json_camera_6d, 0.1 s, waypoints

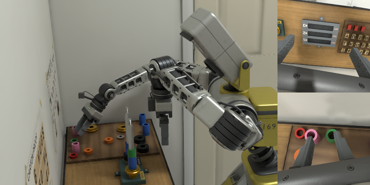R -259 165 1928, -59 80 3, -40 -32 86, 39. L 77 121 1364, 5 93 37, 1 37 -93, 110. Base. Camera 945, -5 -93 -37
{"right": {"position": [-0.259, 0.165, 1.928], "rotation": [-0.698, -0.498, -0.515, -0.401, -0.323, 0.857], "gripper": 0.039}, "left": {"position": [0.077, 0.121, 1.364], "rotation": [0.999, -0.046, -0.009, 0.009, 0.372, -0.928], "gripper": 0.110}, "base": [0.000, 0.000, 0.000]}

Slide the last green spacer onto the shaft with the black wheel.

{"right": {"position": [-0.276, 0.166, 1.932], "rotation": [-0.674, -0.521, -0.524, -0.416, -0.318, 0.852], "gripper": 0.039}, "left": {"position": [0.076, 0.121, 1.365], "rotation": [0.999, -0.047, -0.009, 0.009, 0.372, -0.928], "gripper": 0.110}, "base": [0.000, 0.000, 0.000]}
